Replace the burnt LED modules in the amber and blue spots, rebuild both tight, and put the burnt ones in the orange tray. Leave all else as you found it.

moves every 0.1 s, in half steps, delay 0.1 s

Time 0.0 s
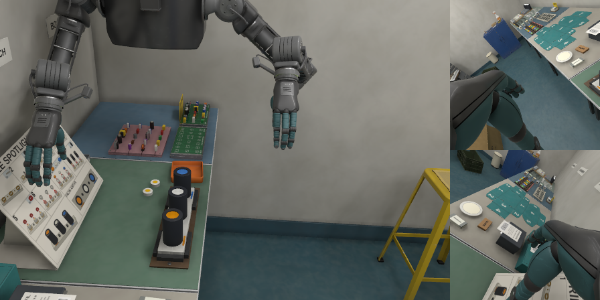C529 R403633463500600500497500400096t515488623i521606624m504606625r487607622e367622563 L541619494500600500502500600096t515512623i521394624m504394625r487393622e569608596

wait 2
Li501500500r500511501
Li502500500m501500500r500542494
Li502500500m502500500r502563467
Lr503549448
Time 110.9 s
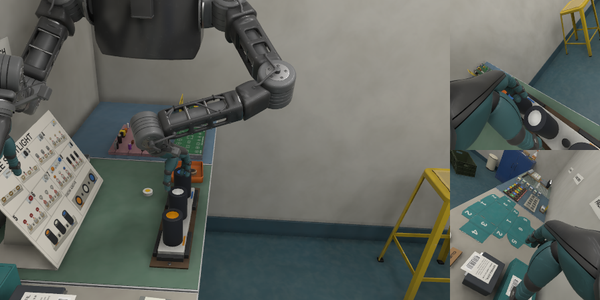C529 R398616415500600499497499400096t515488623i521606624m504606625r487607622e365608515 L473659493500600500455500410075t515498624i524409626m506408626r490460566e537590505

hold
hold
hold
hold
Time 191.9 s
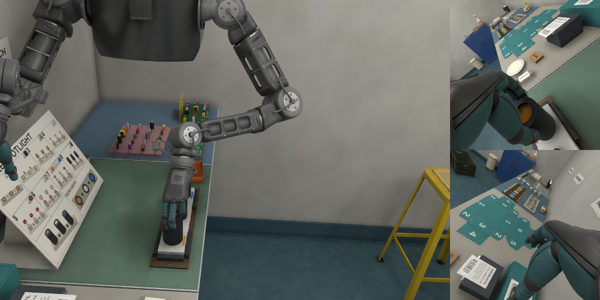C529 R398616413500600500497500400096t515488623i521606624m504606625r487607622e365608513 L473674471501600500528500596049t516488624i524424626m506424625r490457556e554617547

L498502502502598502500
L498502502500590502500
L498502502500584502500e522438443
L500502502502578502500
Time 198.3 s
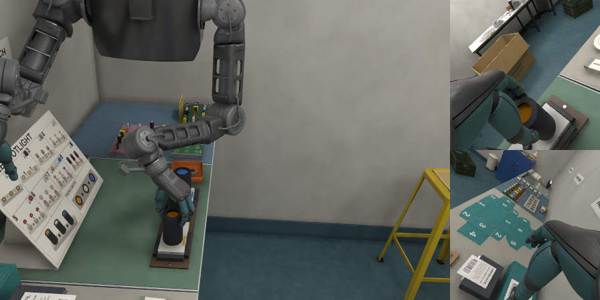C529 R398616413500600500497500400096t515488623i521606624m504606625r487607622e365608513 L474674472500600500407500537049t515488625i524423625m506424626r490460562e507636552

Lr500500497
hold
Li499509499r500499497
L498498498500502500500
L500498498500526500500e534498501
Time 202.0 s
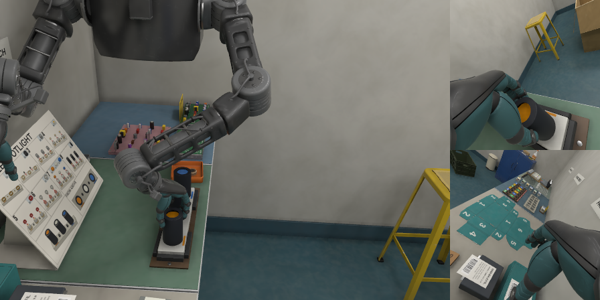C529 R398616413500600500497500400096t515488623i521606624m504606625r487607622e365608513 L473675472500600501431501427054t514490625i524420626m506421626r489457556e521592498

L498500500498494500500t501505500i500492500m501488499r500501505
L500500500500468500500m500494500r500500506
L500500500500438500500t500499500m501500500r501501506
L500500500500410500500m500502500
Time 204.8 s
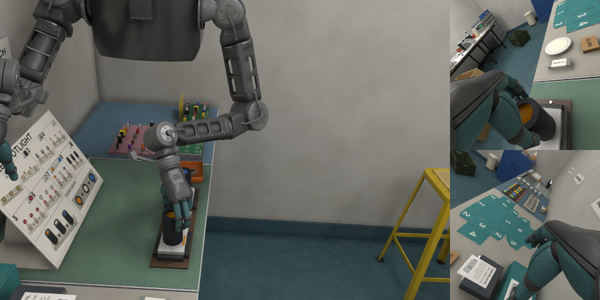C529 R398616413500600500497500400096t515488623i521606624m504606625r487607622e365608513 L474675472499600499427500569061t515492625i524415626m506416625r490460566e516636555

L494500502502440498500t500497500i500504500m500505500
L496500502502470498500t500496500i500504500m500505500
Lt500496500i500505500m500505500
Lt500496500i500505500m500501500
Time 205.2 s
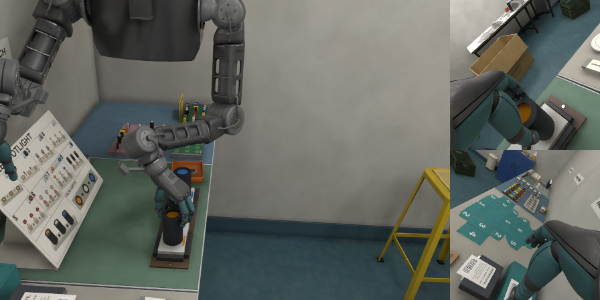C529 R398616413500600500497500400096t515488623i521606624m504606625r487607622e365608513 L473675472500600500407500537053t515489625i524420626m506421625r490460566e506636553

L500500502500500500500t500501500i500506500m500499500
Lt500499500i500502500m500502500
Lt501491499i499504499m500506499r500500499
Lt501484498i499507498m500508498r500500497
Lt501482498i499509499m500509498
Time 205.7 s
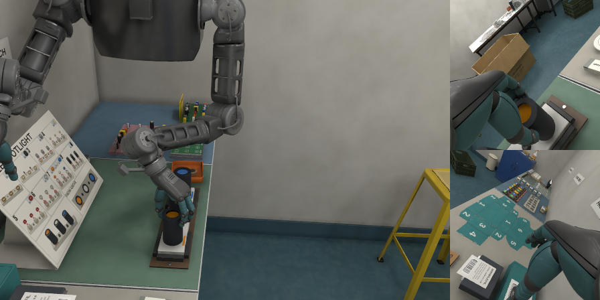C529 R398616413500600500497500400096t515488623i521606624m504606625r487607622e365608513 L473675472500600500407500537050t515487624i524423626m506422626r490460565e506636553

Lt501482498i499511499m500510498r500500497
Lr500500497
Lt501482497
Lr500500497
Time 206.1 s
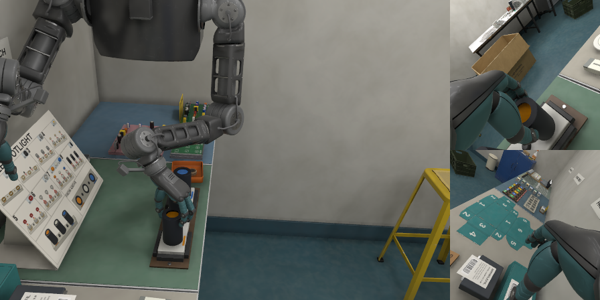C529 R398616413500600500497500400096t515488623i521606624m504606625r487607622e365608513 L473675472500600500407500537049t515487625i525423626m506423625r490460561e506636553

hold
Lr500499497
L500500502500520500500
L502500500500548500500e558498508
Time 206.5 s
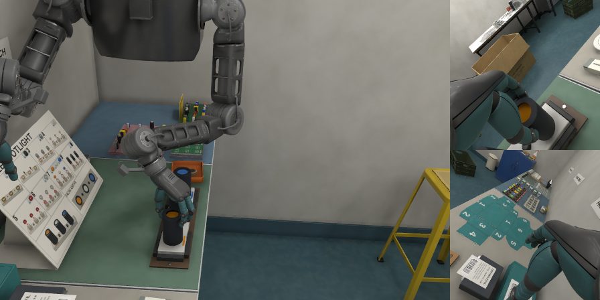C529 R398616413500600500497500400096t515488623i521606624m504606625r487607622e365608513 L473675472500600500409500542049t515487624i525423626m506423626r490459557e508636554

L502500500500578500500r500499499
L504500498500600500500
L502500498500612502500e632468509
L502500498502616502500
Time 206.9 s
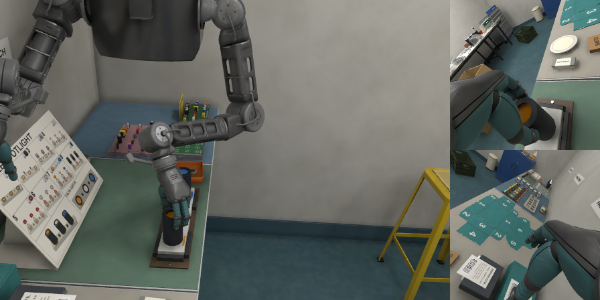C529 R398616413500600500497500400096t515488623i521606624m504606625r487607622e365608513 L474675472500600500454500589049t516487624i525424626m506424625r490458556e530633556

L500500498500616500500
L498502500500616500500t498481497i498509498m500508498r500499499e615430470
L498502500500612502500
L498502500502608502500
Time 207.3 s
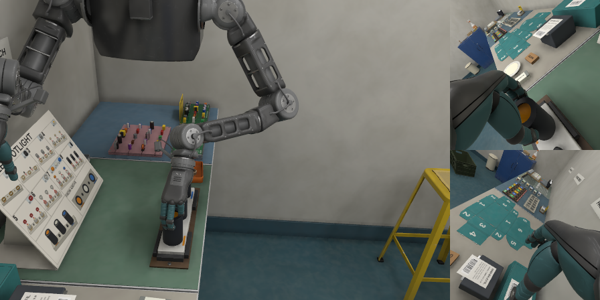C529 R398616413500600500497500400096t515488623i521606624m504606625r487607622e365608513 L473675471501600500525500597049t515487624i524423626m506423625r490457556e548623553

L498502502502600502500
L500500500502592502500
L500500500502584502500e520440437
L502502500502582502500t502482498m500509498
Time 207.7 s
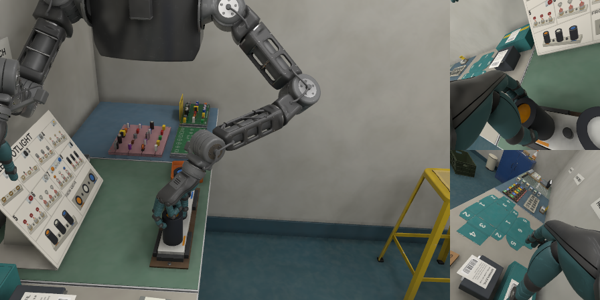C529 R398616413500600500497500400096t515488623i521606624m504606625r487607622e365608513 L473675472501600500586499551049t514487624i524424625m506423625r490457556e562606538

L502502498500582502500
L500500498500584502500
L500500500500594500500
L500500500500606500500
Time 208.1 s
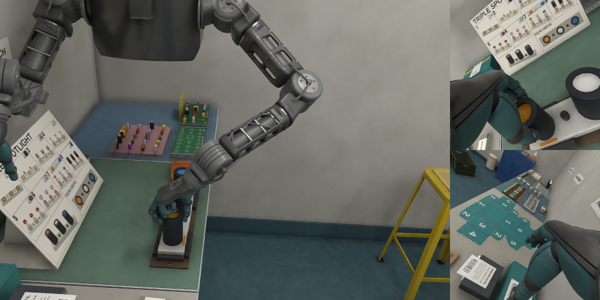C529 R398616413500600500497500400096t515488623i521606624m504606625r487607622e365608513 L473675472500600499600500491049t515487624i524423625m506423625r490457556e557603527

L500500500500614500500
L500500500502616500500
L500500500502616500500
L500500500500616498500e416480431
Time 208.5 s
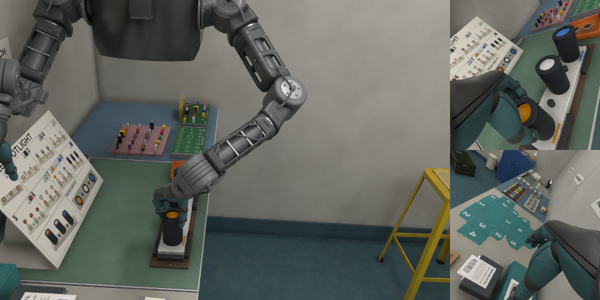C529 R398616413500600500497500400096t515488623i521606624m504606625r487607622e365608513 L473675472499600500561500421049t515487624i524423625m506423625r490457556e542603514

L500502500500616498500t499482498
L500502500500616498500e426474449
L500500500500616498500
L502500500500616498500
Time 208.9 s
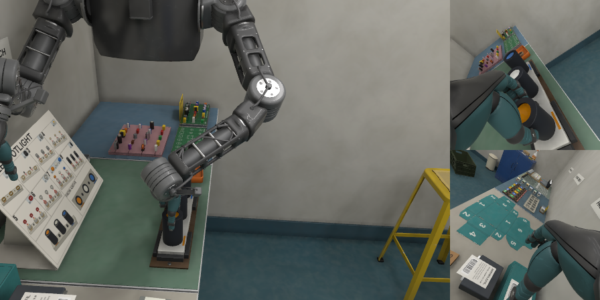C529 R398616413500600500497500400096t515488623i521606624m504606625r487607622e365608513 L473675472499600500483500402049t515487624i524423625m506423625r490457556e527598503

L500502500500600498500e461468471
L500502500500580498500t500485498i499508499m500507498
L500500500500548498500t500494500i500503500m500503500
L498500500t500501500i500499500m500499500
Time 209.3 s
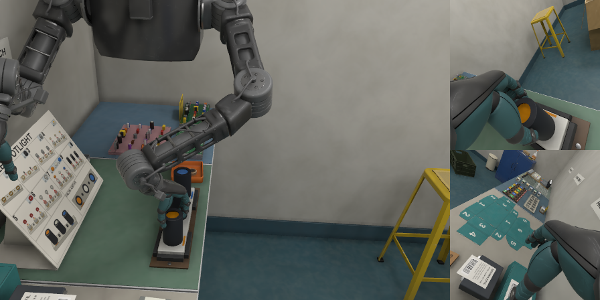C529 R398616413500600500497500400096t515488623i521606624m504606625r487607622e365608513 L473675472500600500432500427049t515488625i524423625m506423625r490457555e522593499

L498502498t500503500i500497500m500497500
L498502498500498500500t500504500i500495500m500495500
Lt500509500i500489500m500489500r500502504
L498500500500494500500t500505500i500491500r500501505e498494496
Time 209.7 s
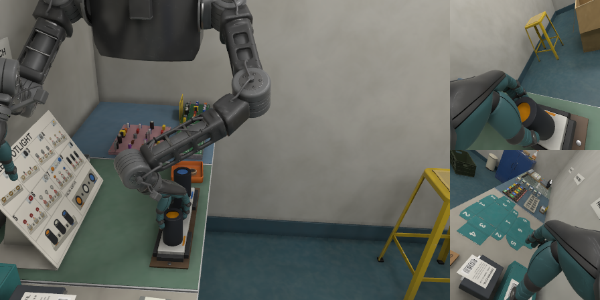C529 R398616413500600500497500400096t515488623i521606624m504606625r487607622e365608513 L473675472500600500431500427061t515493625i524416626m506416626r490457556e521593499

L500500500500470500500i500495500m500495500r500501506
L500498498500440500500r500501506
L502500498500414500500
L500500498500396500500r500501503
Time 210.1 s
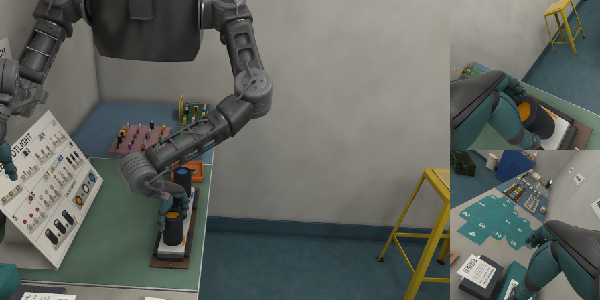C529 R398616413500600500497500400096t515488623i521606624m504606625r487607622e365608513 L473675472500600500464500407069t515495625i524411626m506411626r490459564e524595500

L500500500500388500500e557516528
L500500500500386500500
L502498500500386500500r500500501
L502500500500384500500
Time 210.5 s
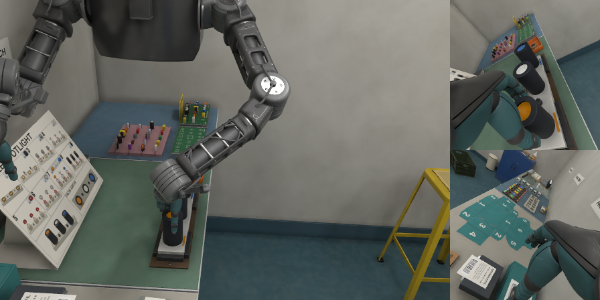C529 R398616413500600500497500400096t515488623i521606624m504606625r487607622e365608513 L473675471501600500544500410069t515495625i524411626m506411626r490460566e538598508

L502500500500384500500e588504559
L500500500500386500500
L500498500500390502500
L500500502498394502500
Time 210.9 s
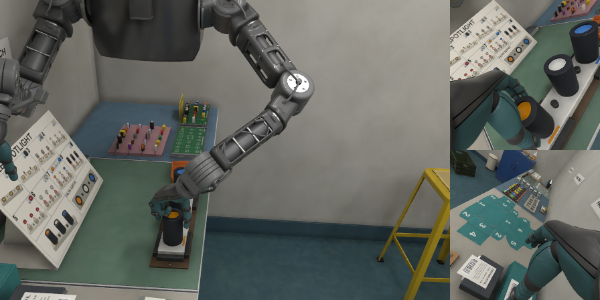C529 R398616413500600500497500400096t515488623i521606624m504606625r487607622e365608513 L473675471501600501596499472069t515495625i524411626m506411626r490460566e554599521

L500500504498402500500
L498500504498412500500e538500549
L496500504498418502500e520530561
L496500504500416502500e501560578
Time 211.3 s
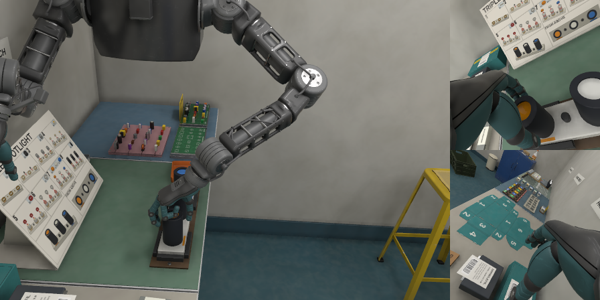C529 R398616413500600500497500400096t515488623i521606624m504606625r487607622e365608513 L473675471501600500593499537069t515495625i524411626m506411626r490460566e563600532

L498500502500414500500e483578587
L500500500500408500500
L502500500500400498500
L502498498498392498500
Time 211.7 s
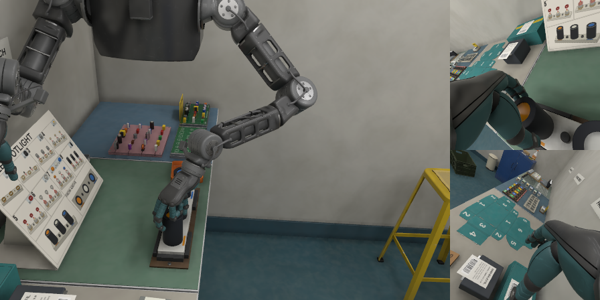C529 R398616413500600500497500400096t515488623i521606624m504606625r487607622e365608513 L473675472500600501551499586069t515495625i524411626m506411626r490460566e557615548

L500498498498386498500
L500500500500384498500
L500500502500384498500
L500500502500384498500t500496500i500505500m500505500
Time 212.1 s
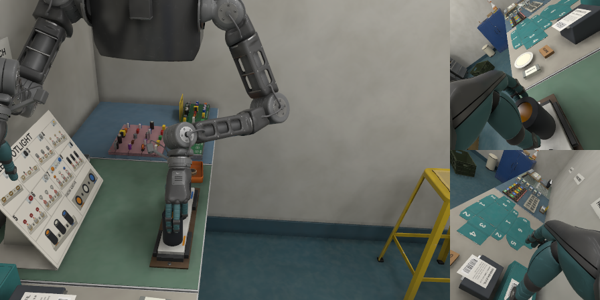C529 R398616413500600500497500400096t515488623i521606624m504606625r487607622e365608513 L474675472499600500471500596069t515495625i524411626m506411626r490460566e535631557

L496500502500384498500e362538493
L494500502502390498500t500496500i500505500m500505500
L494498502502412498500t500496500i500505500m500505500
L494500504502440498500t500496500i500505500m500505500
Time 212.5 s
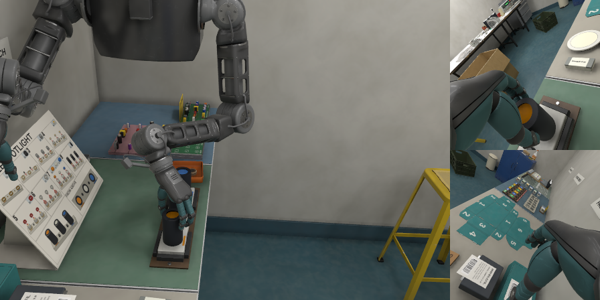C529 R398616413500600500497500400096t515488623i521606624m504606625r487607622e365608513 L474675472499600500413499549058t515491625i524418626m506418626r490460566e510637555

L496500504502470498500t500496500i500505500m500506500
L498500502500490498500t500496500i500505500m501506500
Lt500496500i499500500m501501500
Li499502500m500502499
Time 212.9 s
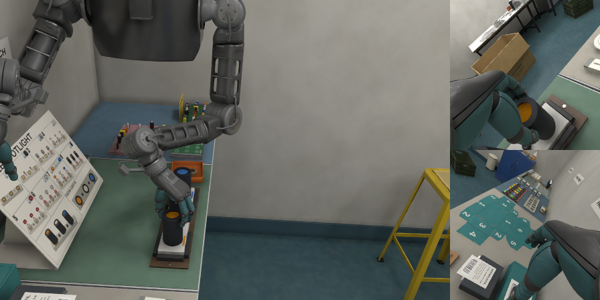C529 R398616413500600500497500400096t515488623i521606624m504606625r487607622e365608513 L473675472500600500407500537051t515488625i524421626m507422626r490460566e505636554

Lt501490499i499505499m500506498r500500497
Lt501484498i499510499m499510498
L500500500500506500500t502478496i499513498m500512497r500500497
L500500498500528500500t502470493i498516497m500516495r500500497
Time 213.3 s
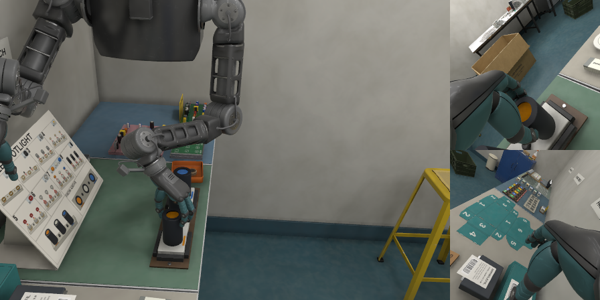C529 R398616413500600500497500400096t515488623i521606624m504606625r487607622e365608513 L473675472500600500408500538049t515486624i524422625m506423626r490460563e505636554

L502500498500554500500r500500497e566498508
L504500498500584500500t502468492i498518496m500518494r500500497
L504500496500604500500m500518495r500500497
L502500496500614500500i498517497m500517495e632466505
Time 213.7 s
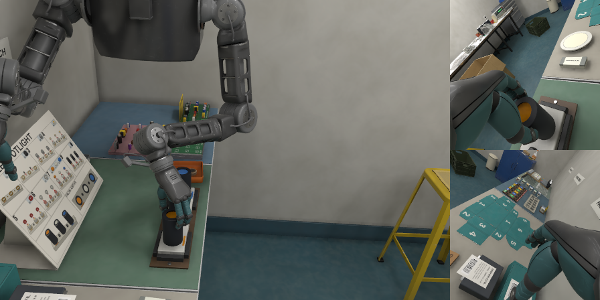C529 R398616413500600500497500400096t515488623i521606624m504606625r487607622e365608513 L474675472500600500442500581048t515486624i524423625m506424625r490460559e524635557

L500500498500614500500r500499498
L500500498500614502500
L498500498500614502500e615426464
L496500500500616502500r500499499
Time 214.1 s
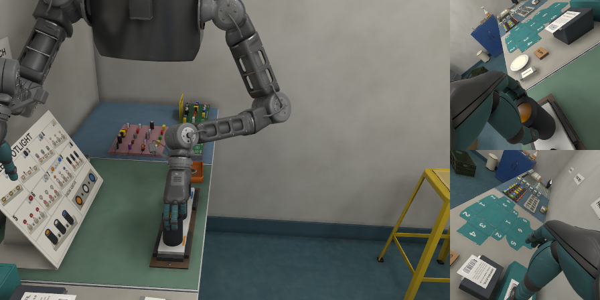C529 R398616413500600500497500400096t515488623i521606624m504606625r487607622e365608513 L473675471501600500520500598048t515486624i524423625m506424625r490459557e549623553

L496500500500612502500
L496500502502602502500
L498500502502592502500t503467492r500499499
L498500500500586502500
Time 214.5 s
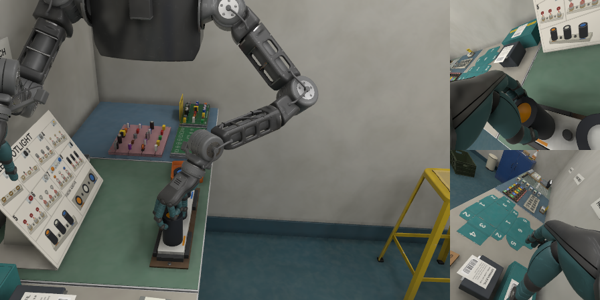C529 R398616413500600499497499400096t515488623i521606624m504606625r487607622e365608513 L473675471501600500582499558048t514486624i524423625m506424625r490458556e561608540

L500500500500582502500
L500500500500582502500
L498500502502592500500
L498500502500602500500
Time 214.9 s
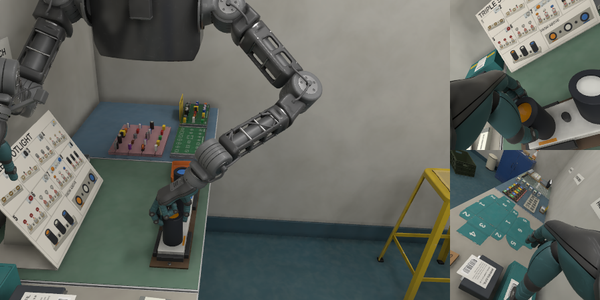C529 R398616413500600500497500400096t515488623i521606624m504606625r487607622e365608513 L473675471501600500600499500048t515486624i524423625m506424625r490457556e558604529

L500500502500610502500
L500500502500612502500
L500500502500604500500e428492433
L500500502500590500500
